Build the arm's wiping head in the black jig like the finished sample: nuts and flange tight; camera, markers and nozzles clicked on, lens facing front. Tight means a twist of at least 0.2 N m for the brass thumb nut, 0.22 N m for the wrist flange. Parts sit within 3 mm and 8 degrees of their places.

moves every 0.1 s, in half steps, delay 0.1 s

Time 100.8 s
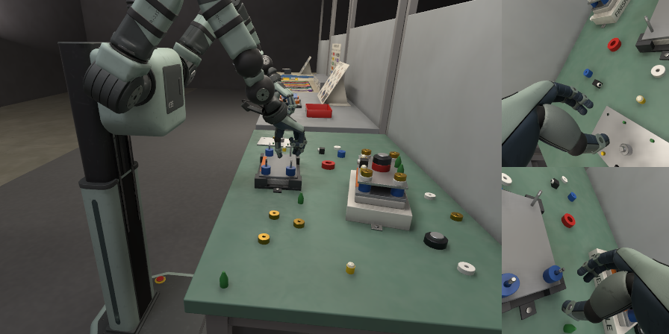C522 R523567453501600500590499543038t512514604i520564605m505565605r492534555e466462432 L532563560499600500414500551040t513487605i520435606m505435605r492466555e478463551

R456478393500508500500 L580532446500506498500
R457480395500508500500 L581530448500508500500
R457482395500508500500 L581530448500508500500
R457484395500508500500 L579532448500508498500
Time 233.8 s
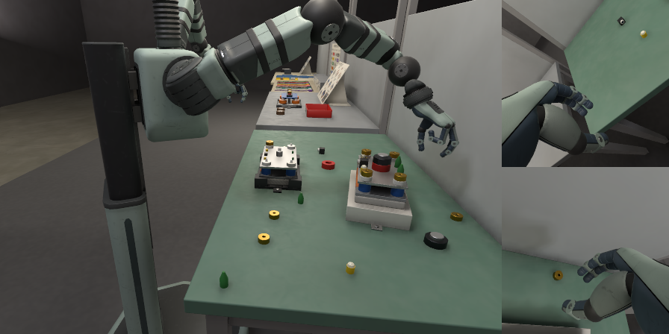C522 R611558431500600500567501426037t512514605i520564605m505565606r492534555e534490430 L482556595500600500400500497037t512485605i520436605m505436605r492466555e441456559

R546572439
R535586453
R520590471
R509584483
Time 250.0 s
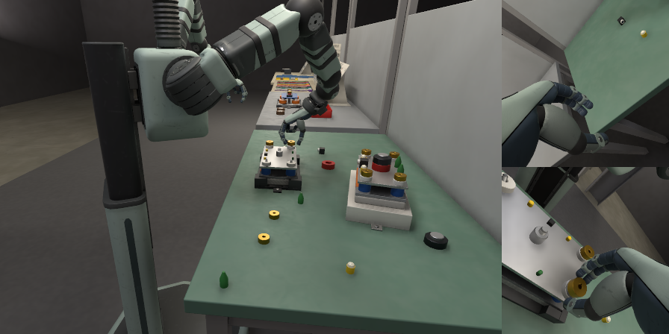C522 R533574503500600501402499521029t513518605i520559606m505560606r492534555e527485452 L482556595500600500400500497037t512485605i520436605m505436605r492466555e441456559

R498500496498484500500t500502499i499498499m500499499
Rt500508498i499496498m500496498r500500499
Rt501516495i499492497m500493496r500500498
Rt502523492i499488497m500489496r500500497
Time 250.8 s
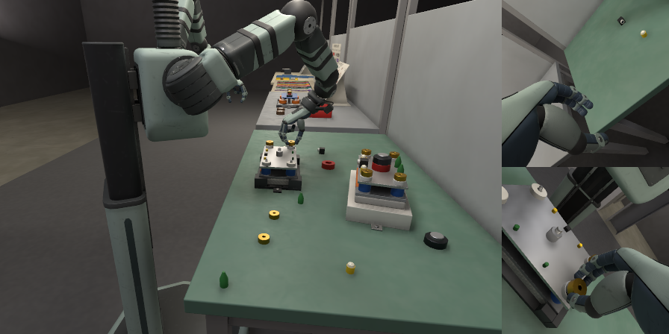C522 R533574503499600499400499507018t513524604i521555605m505556605r492534552e526486456 L482556595500600500400500497037t512485605i520436605m505436605r492466555e441456559

R500502496500614500500r500500498
R500502498500614500500t502515495r500500498
R498502498500614500500t503517494i499491497m499490496r500500498
R498500498500614500500t503520493i498490497m499489496r500501498
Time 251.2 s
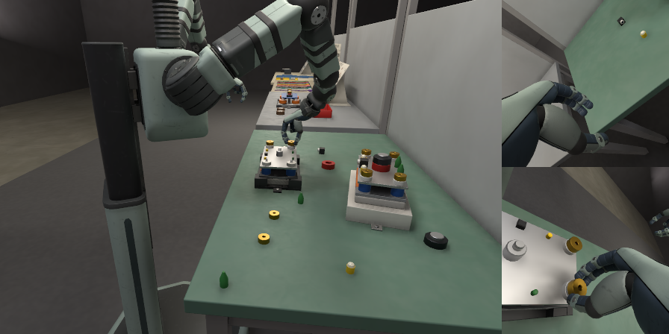C522 R533574503500600500435500576019t512524604i520555605m506556605r492534550e527480439 L482556595500600500400500497037t512485605i520436605m505436605r492466555e441456559

R498500498500614500500t503521493i498489497e482470469
R498500498500612498500r500501499
R500500498500610498500t503521492r500501499
R500502498500606498500e465474551
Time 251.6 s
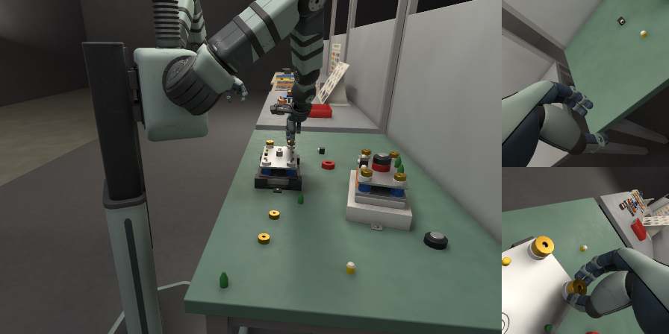C522 R532574503499600500510500599018t512524604i520555605m505556605r492535548e524474433 L482556595500600500400500497037t512485605i520436605m505436605r492466555e441456559

R500500498500600498500t503519494i499490497r500501499e478492556
R500500498500598500500t502516495i499491497m499491497e487508567
R500498496500598500500t503517494i499490497m499490496e490520581
R500496496500600498500t502516494i498491497e473518594
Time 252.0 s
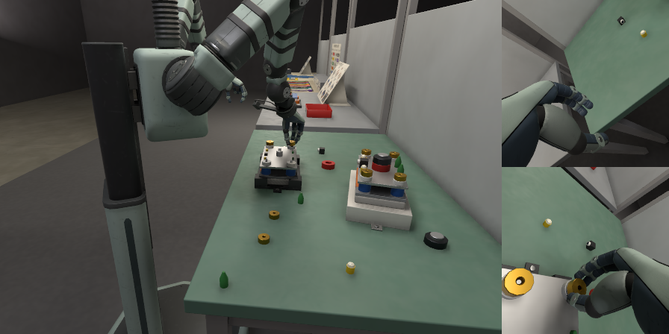C522 R532574503500600500574500567019t513524604i520555605m505556605r492536547e519471444 L482556595500600500400500497037t512485605i520436605m505436605r492466555e441456559

R500496496498606498500t502513496i498493498m500493497
R500496498498612498500t501510497i499495498m500494498
R498496496500616498500t500504499i500498499m500498499
R498498496500608498500t500501500i501500500m500501500e475538566
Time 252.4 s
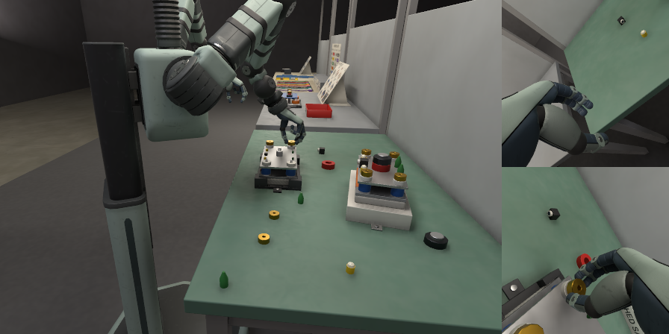C522 R532573503500600499600500499019t513524604i520555605m504556605r492536547e511475464 L482556595500600500400500497037t512485605i520436605m505436605r492466555e441456558

R500498496500570498500t499500500i500501500
R500500496500520500500t500499500m500501500
R500502496500458500500i500501500m500501500
R500502496500412500500t501498500i500503500m500503500
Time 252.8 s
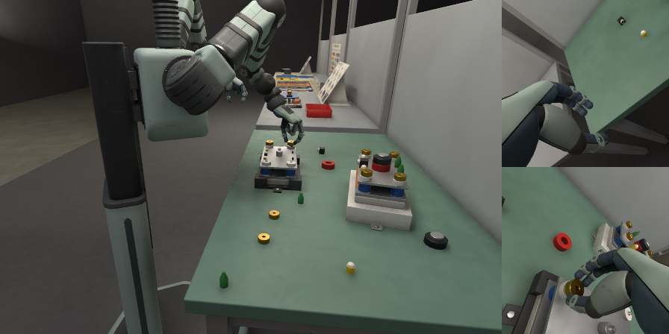C522 R532573503500600500587500451022t512522604i521556605m504557605r492536547e508480473 L482556595500600500400500497037t512485605i520436605m505436605r492466555e441456558

R498502494500390500500t501494500i500506500m500505500r500499502
R498504496502386502500t500494500r500499504e550476406
R500504498502392502500t500496500i499503500m501502500r500499505
R500506498502398500500m501501500r500499505e549490392
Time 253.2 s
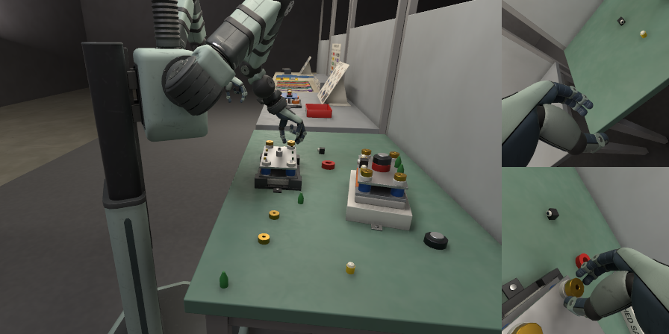C522 R532573503500600499598500519031t513518604i521561605m504561605r492535549e514474460 L482556595500600500400500497037t512485605i520436605m505436605r492466555e441456559

R500506496502402500500r500499504e525484402
R498502498502404502500r500499503e512484417
R498500498502402502500r500500502e511492435
R500500500502394500500
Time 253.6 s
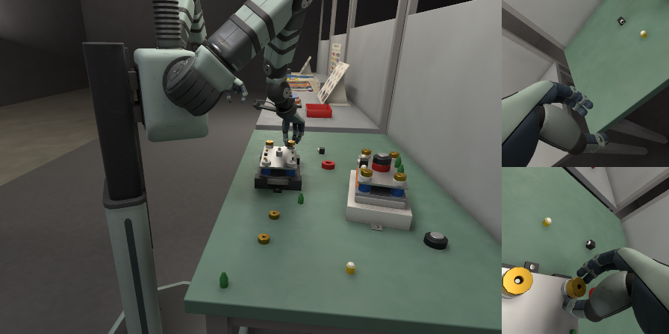C522 R532574503500600499562500579033t513516604i520562605m505562605r492534554e520471440 L482556595500600500400500497037t512485605i520436605m505436605r492466555e441456559

R502502500502388500500
R504502498502384502500
R504502496500384502500
R502502496500384500500
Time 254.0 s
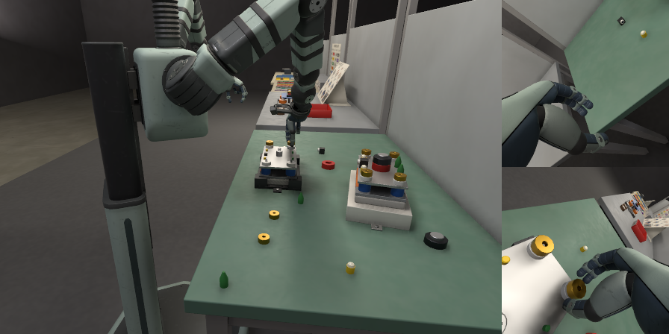C522 R533574503500600500488500599034t513516604i520562605m505562605r492534555e526476432 L482556595500600500400500497037t512485605i520436605m505436605r492466555e441456559

R498502498500384500500
R498502500500386502500
R498502500500386502500t500503500i500498500m500498500
R498502498500386500500t500505500i500496500m500495500
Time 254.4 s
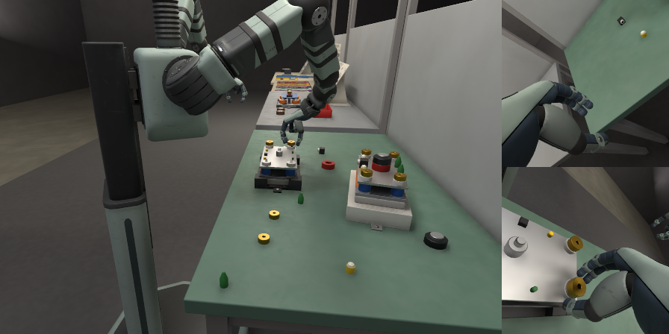C522 R533574503500600500419500558034t513516604i520562605m505562605r492534555e528482443 L482556595500600500400500497037t512485605i520436605m505436605r492466555e441456559

R498502496500402500500i500496500
R496500498500446500500t499504500i500496500m500495500
R498500496500482500500t499504500i500495500m500495500
Ri500501500
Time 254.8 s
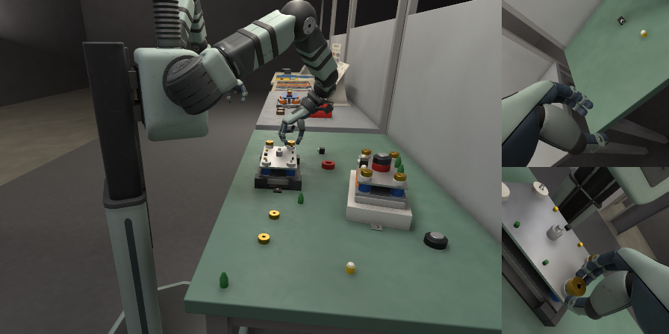C522 R533574504500600500400500497025t513521604i520558605m505557605r492534555e525487458 L482556595500600500400500497037t512485605i520436605m505436605r492466555e441456559

Rt500501500i500499500m500499500
R500502496500520500500t501509498i499495499m500496498r500500499
R500502496500560500500t502518494i499490497m500491496r500500497
R500502494500596500500t503522492i499488497m499488495
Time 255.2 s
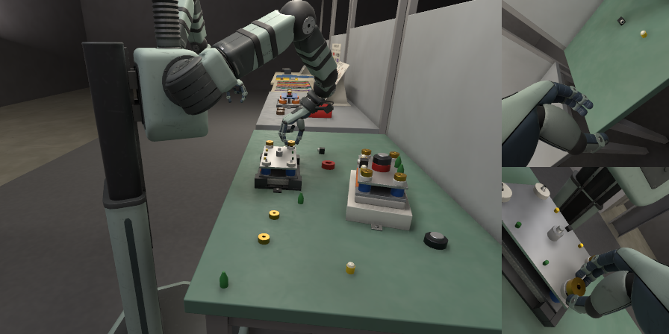C522 R533574503500600500400500501021t512523604i520557605m505556605r492534555e525486458 L482556595500600500400500497037t512485605i520436605m505436605r492466555e441456559

R499502492500612500500t503519494i499490497m499490496
R499500492500616500500t504520493i498489497m499489496r500500498
R498500494500616500500m500489495r500500498
R498502496500616500500t504519493r500500498e491474432
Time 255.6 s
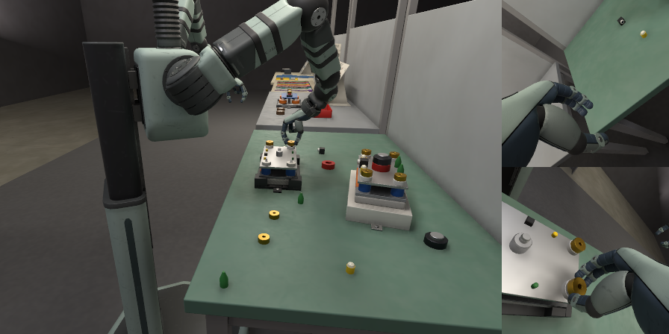C522 R533574503500600500427500568018t511525604i520556605m505555605r492534552e528481441 L482556595500600500400500497037t512485605i520436605m505436605r492466555e441456559

R496502496500616500500t504518493r500500498
R496500496500614500500
R496500496500612500500m500490496r500500498
R498500496498610498500e463464545
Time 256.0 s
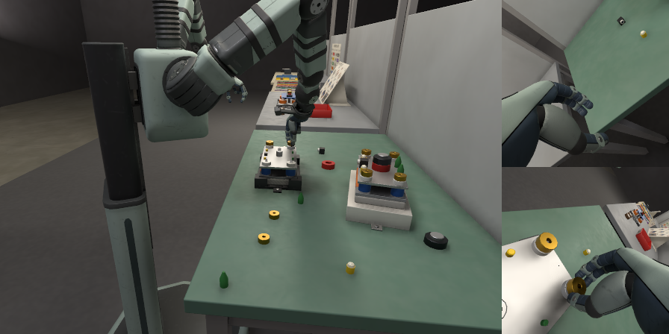C522 R533574503500600500500500600018t512525604i520556605m505555605r492534550e525475431 L482556595500600500400500497037t512485605i520436605m505436605r492466555e441456559

R498500496498604498500e472480556
R498500496500598498500t502519493m500489496r500501499e483498565
R498498496500596498500e487512577
R498496498500598498500e482520591
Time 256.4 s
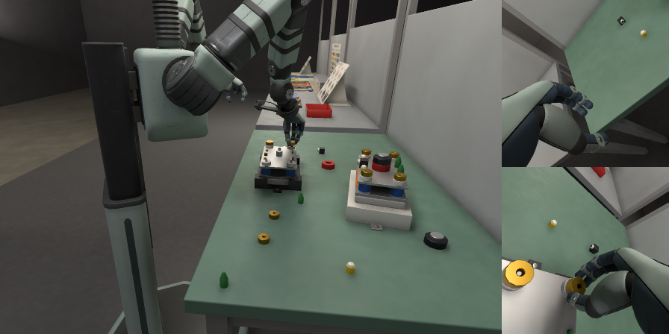C522 R533574503500600500568500573018t513525604i520557605m505555605r492534548e520471442 L482556595500600500400500497037t512485605i520436605m505436605r492466555e441456559

R498496498500604498500
R498496498500610498500t501518493m500491496r500501499
R498494498500614498500t500510497i499494498m500495498e452524590
R500496498500616498500t500501500i500501500m500501500r500499500
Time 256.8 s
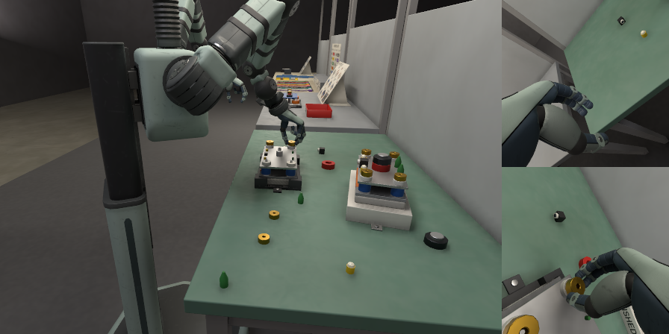C522 R533574503500600500600500509018t513524604i520556605m505554605r492535547e513475462 L482556595500600500400500497037t512485605i520436605m505436605r492466555e441456559

R500498498500592498500t501500500r500499501
R498498498500546500500t501500500i500502500m500501500
R500500496500488500500m500501500
R500502496500432500500t501500500i500502500m500501500e503466464
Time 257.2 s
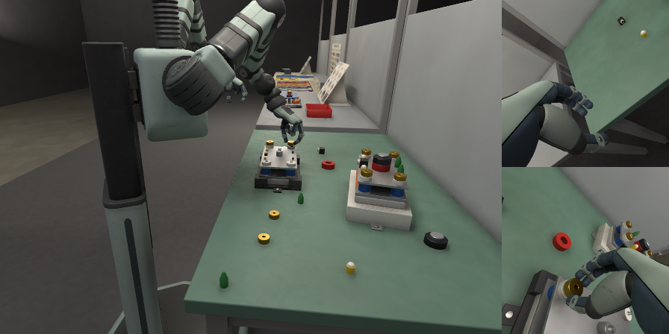C522 R532573503500600500586500449022t512522604i520558605m505556605r492535548e508480473 L482556595500600500400500497037t512485605i520436605m505436605r492466555e441456558

R500504496500398500500t501496500i500505500m500505500
R498504494500386502500t501494500i500504500m500505500r500499503
R498504496502388502500t500494500r500499505
R500504498502396502500t500497500m500502500e545480399
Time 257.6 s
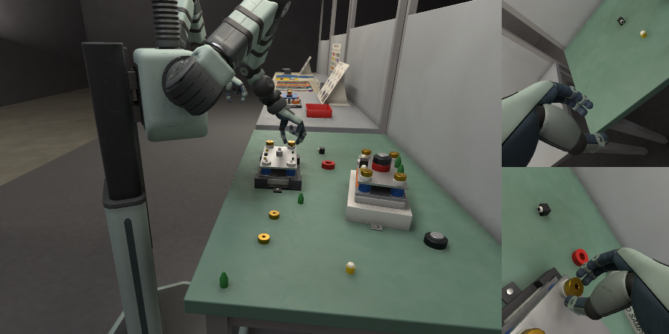C522 R532573503500600499600500509029t513519604i520562605m505560605r492535548e511474463 L482556595500600500400500497037t512485605i520436605m505436605r492466555e441456558

R500506498502400502500m500501500r500500505e527478406
R500504498502402500500e516480417
R498502498502404500500e511488433
R498502498502398502500e520504442
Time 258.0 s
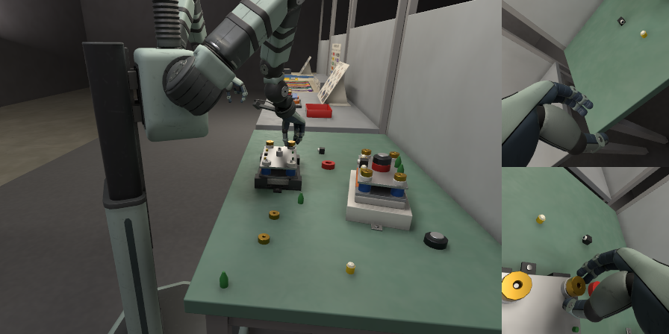C522 R533574502500600499568500573033t513516604i520562605m505562605r492534554e518470444 L482556595500600500400500497037t512485605i520436605m505436605r492466555e441456559

R500500500502390502500
R502500498502386502500
R502502496502384502500
R502502498502384500500
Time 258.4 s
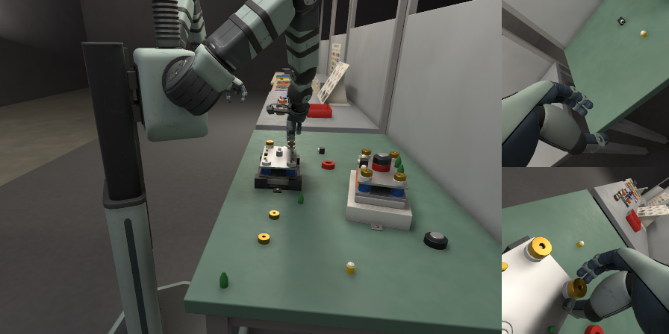C522 R533574503500600500499500600033t513516604i520562605m505562605r492534555e523473434 L482556595500600500400500497037t512485605i520436605m505436605r492466555e441456559

R500502498500384500500
R498502498500386500500
R498502498500386500500t499501500i500499500m500499500
R498502498500386500500t499504500i500496500m500496500
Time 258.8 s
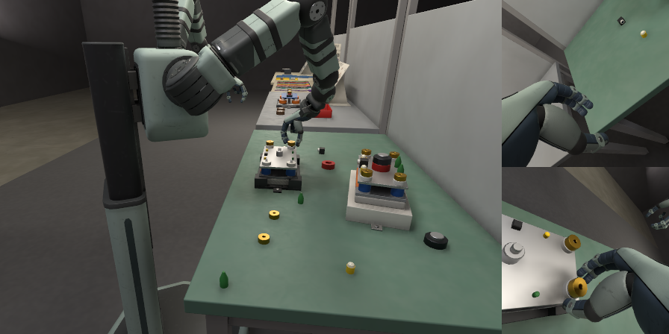C522 R533574502500600500426500567033t513516604i520562605m505562605r492534555e527480442 L482556595500600500400500497037t512485605i520436605m505436605r492466555e441456559

R498502498498388500500t500505500i500495500m500495500
R498502498498422502500i500495500m500495500
Rt500504500i500495500m500498500
R500500494500494500500t500504500i500496500m500501500
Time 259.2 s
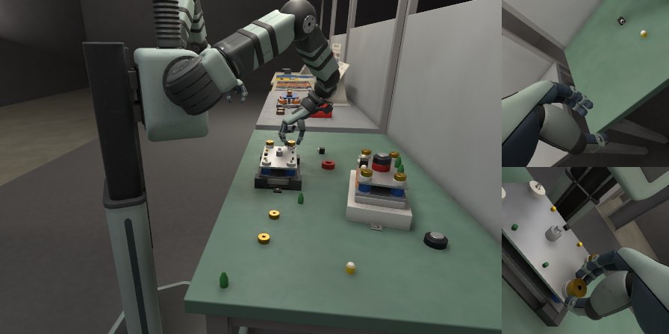C522 R533574503500600500400500500025t513520604i520558605m505558605r492534555e524487459 L482556595500600500400500497037t512485605i520436605m505436605r492466555e441456559

R500500494i500499500
R498502496500504500500t500502500i500498500m500498500
R498502498500538500500t501507498i499495498m500494498r500500499
R498502498500582500500t501509497i499494498m500493498r500500497
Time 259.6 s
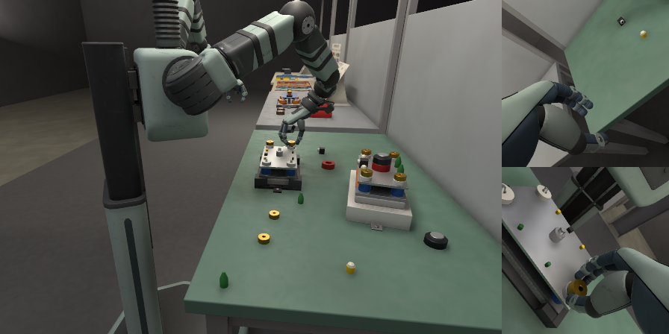C522 R533574503500600500400500498022t513523604i520556606m505558605r492534555e524487459 L482556595500600500400500497037t512485605i520436605m505436605r492466555e441456559

R498500496500608498500t501510497
R498500494500614500500t501512497i499494499m499493498
R498500496500614500500t502514496i499492498m499492497r500500498e502468418
R498500498500614500500t503516495i499491498m499490497r500500498
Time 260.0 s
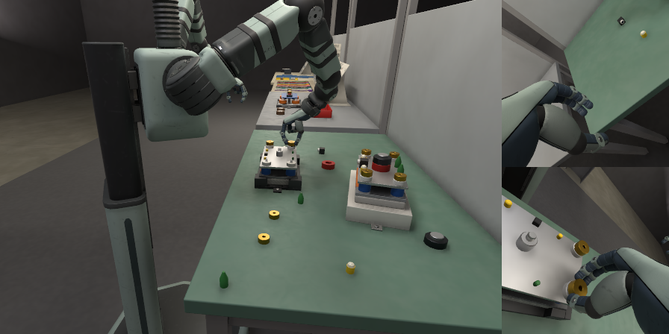C522 R533574503500600500421500561019t512524604i520555605m505557605r492534552e527481445 L482556595500600500400500497037t512485605i520436605m505436605r492466555e441456559

R498500498500614498500t503518494i498490497m500489496r500500498
R498500496500614498500t504520492i498489496m500489495r500500498
R498500496500612498500r500500498
R500500496500610498500t503519493r500500498
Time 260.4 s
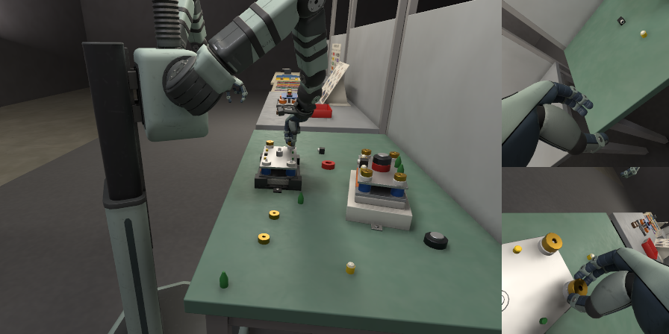C522 R532574503500600500491500600018t512525604i520554605m505556605r492534550e524474434 L482556595500600500400500497037t512485605i520436605m505436605r492466555e441456559

R500500496500604498500r500501498e461472549
R500500496500600498500e474490554
R500498496500598498500e482504563
R500496494498598498500e485516577
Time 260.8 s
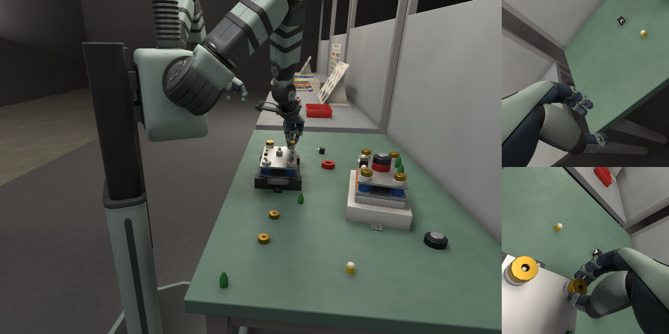C522 R532574503500600500561500579018t513525603i520555605m505557605r492535548e517469442 L482556595500600500400500497037t512485605i520436605m505436605r492466555e441456559

R500496494498600500500m500489496r499501499e472516590
R500496496498606498500
R500498496498612498500t501514495i498491497m500492497r500501500
R500498496498614498500t500505499i499497499m500498499r501500500e465536579
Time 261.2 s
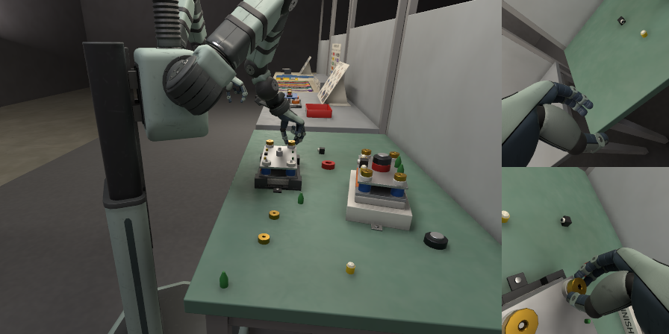C522 R532574503499600500598501519018t514525604i521555605m505556605r491536547e512472460 L482556595500600500400500497037t512485605i520436605m505436605r492466555e441456559

R498498496500608498500t499500500i500501500m500501500r501499501e494550557
R498498494500570498500
R498500494500520500500t500500499i500501500m500502500
R498502496500458500500i500501500
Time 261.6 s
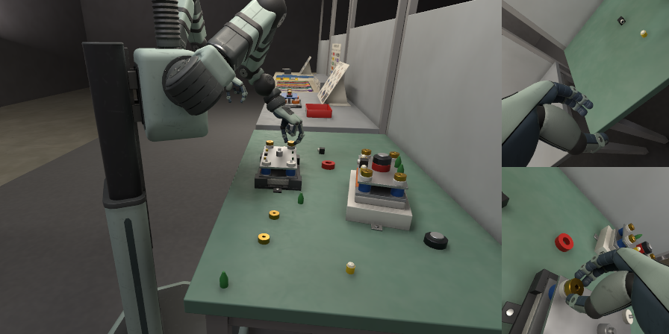C522 R532573503500600500587500451022t513522604i521557605m505557605r492535548e508480473 L482556595500600500400500497037t512485605i520436605m505436605r492466555e441456558

R498502496500412500500t501499499i500503500m500504500
R500502496500390500500t500495500i500506500m500505500r500499502
R500502496502386502500t500494501i499505500m500504500r500499505
R500504498502392502500i499503500e547480400
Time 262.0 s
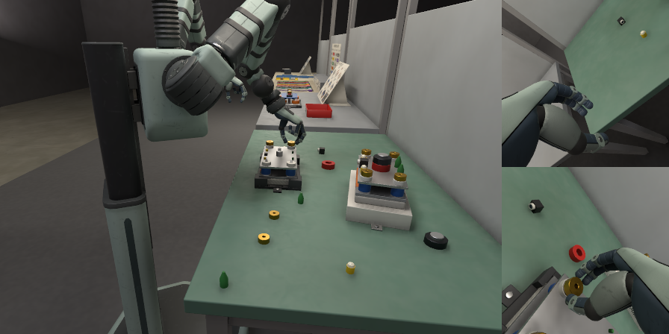C522 R532573503500600499600500499026t513521603i521560605m505560605r492535548e511475465 L482556595500600500400500497037t512485605i520436605m505436605r492466555e441456558

R500506498502398500500t500498501i499500500r500500505e533478403
R498506498502402500500e518478411
R498502498502404502500e512484421
R500500498502402502500r499500501e514494439
